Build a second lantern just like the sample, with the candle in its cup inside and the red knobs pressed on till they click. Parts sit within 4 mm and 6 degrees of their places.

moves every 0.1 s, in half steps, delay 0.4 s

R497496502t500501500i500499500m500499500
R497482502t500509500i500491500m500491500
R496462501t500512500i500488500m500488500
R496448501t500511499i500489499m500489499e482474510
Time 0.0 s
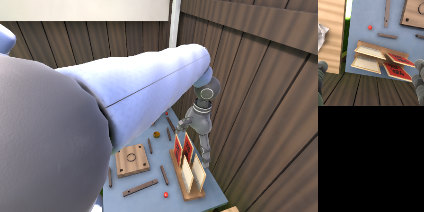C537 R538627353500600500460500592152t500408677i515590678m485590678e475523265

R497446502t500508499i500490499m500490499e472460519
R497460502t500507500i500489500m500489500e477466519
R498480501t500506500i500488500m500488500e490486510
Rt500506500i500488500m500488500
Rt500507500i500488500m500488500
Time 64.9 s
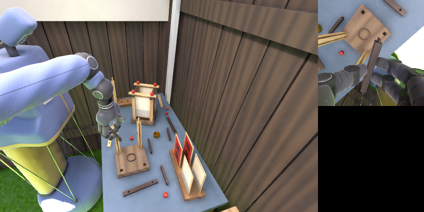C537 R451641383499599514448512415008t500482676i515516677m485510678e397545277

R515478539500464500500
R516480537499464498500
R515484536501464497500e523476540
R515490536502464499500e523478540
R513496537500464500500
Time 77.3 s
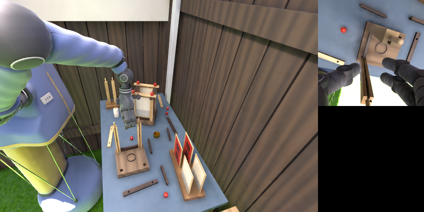C537 R461650410499598482551485415036t500470676i515529678m485529678e429521331

R463468597
R462472600506496501500
R463474601506496501500e507490563
R462478600506496501500e507490566
R460480601506496501500e508494568
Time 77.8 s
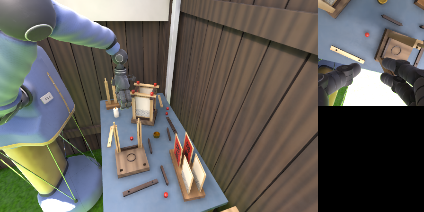C537 R452637434499599485554488416036t500470676i515529678m485529678e427513346

R462484600506496501500e510498566
R462486600504496499500
R460488601506496498500
R460490601507496500500
R462492600506496501500
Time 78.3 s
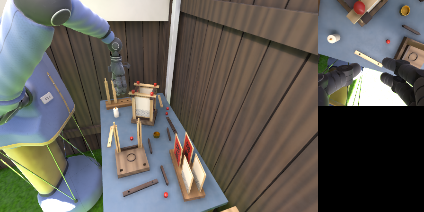C537 R442630461500599489557491418036t500470676i515529678m485529678e429509366

R462496600506496501500e502504577
R460498601506496501500e498506577
R460500601507496500500e498510577
R462504602
R462508600506496498500
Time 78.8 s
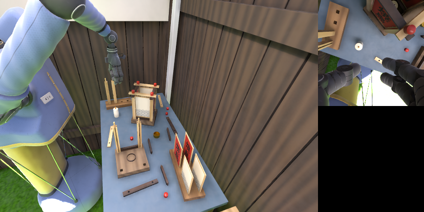C537 R432628488500600493560494420036t500470676i515529678m485529678e430509388

R464518596507496500500
R466524587
R476530563504498499500
R485534537
R493520515
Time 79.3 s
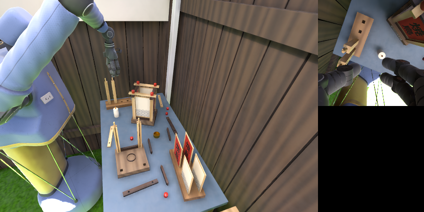C537 R422629515501600497563497422036t500470676i515529678m485529678e428510411

hold
R498498497
hold
hold
hold
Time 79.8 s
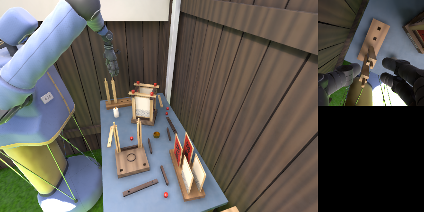C537 R416636530500600499564499423036t500470676i515529678m485529678e428516425

hold
R499498498
hold
hold
hold
R497516499500498500500
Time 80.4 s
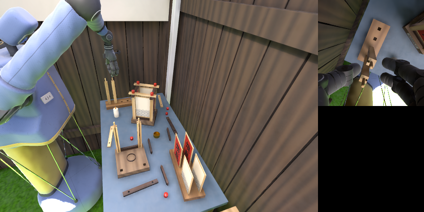C537 R416636530501600500564499423036t500470676i515529678m485529678e429516425

R498538497
R498558497501500502500
R498570501
R498572501
R497564499
R496546498
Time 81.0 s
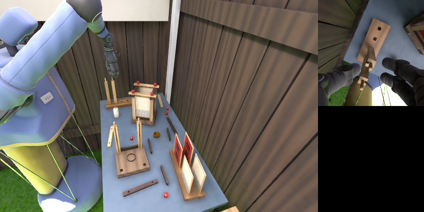C537 R416640529501600500564499424036t500470676i515529678m485529678e430518425

R497528499
R497510499
R497502499
hold
hold
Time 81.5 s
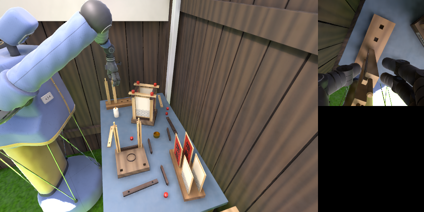C537 R416658529500600500564500423036t500470676i515529678m485529678e437528430

Rt500509500m500490500
Rt500510501m500488501
Rm500488500
Rt500504500
Rm500495499
Rt500503499m500493499
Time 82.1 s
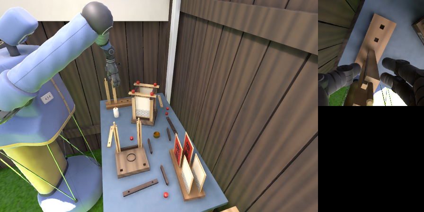C537 R416660529500600500564500423034t500472676i515529678m485527678e437529430

Rt500504498m500490498
Rt500505498m500488497
Rt500506497m500487496
Rt500508497m500488495
Rt500510496m500488494
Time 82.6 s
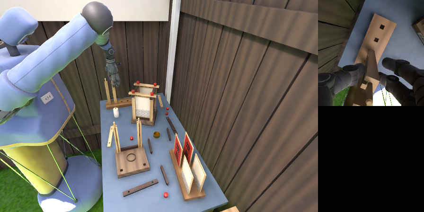C537 R416660529500600500564500423022t500479677i515529678m485517679e437529430

hold
R497494499
R497480499
R497464499e487478492
R497450499
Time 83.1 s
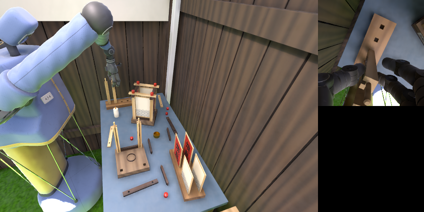C537 R416660529500600500564500423021t500478677i515529678m485515678e437529430

R498440497
R504426481500506500500
R510414462500512500500
R514412439500516500500
R515422426498520501500
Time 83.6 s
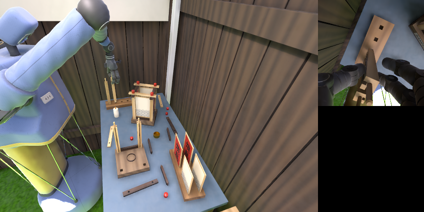C537 R416650529500600500564500423020t500479676i515529678m485515678e434523427

R518428421498524501500
R519434419498524501500
R519438416497524499500e487472407
R518440414497524499500e483474409
R520444413498526501500e484480407
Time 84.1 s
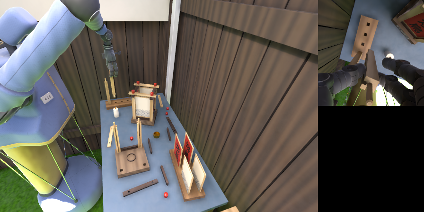C537 R420630515500600501553501415020t500479676i515529678m485515678e432514410

R522446412498526501500
R522448409498528501500
R522452409496528501500e460472411
R522454409496526501500e441460415
R521454407497528499500e446472411
